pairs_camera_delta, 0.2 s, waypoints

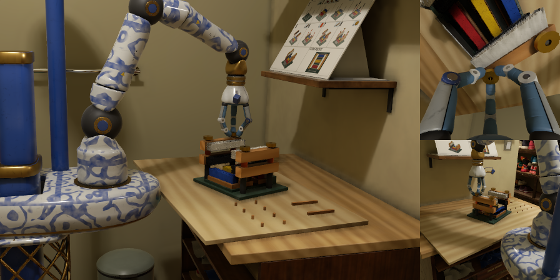R 76 -27 1575, -3 98 19, -86 -12 49, 22, tips 0 -18 146, 18 7 146, -17 12 147. Base. Camera 445, 3 -98 -20

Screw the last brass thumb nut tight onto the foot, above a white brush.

position x=+0 y=+0 z=+1 rotation rx=-0.8 ry=+29.6 rz=+5.9 grip=-15 thumb thumb_x=+0 thumb_y=+11 thumb_z=-5 index index_x=-16 index_y=-5 index_z=-8 middle middle_x=+15 middle_y=-11 middle_z=-9 | base forward=+0 left=+0 turn_left=+0.0
